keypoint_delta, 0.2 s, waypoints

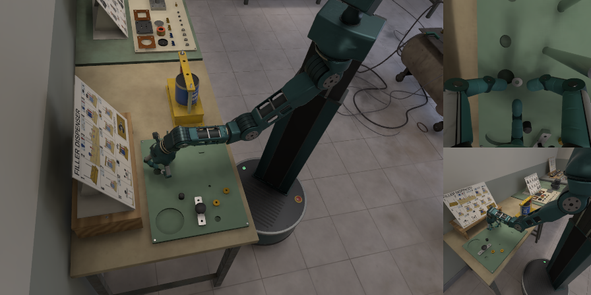R -90 1176 740, 0 100 0, 100 0 -8, 37, tips 0 -28 137, 23 13 136, -23 13 136. Base. Camera 1974, 11 80 59, 99 -13 0

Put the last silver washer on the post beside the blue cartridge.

R501500499504500500495500501t500503499i498499500m502499500
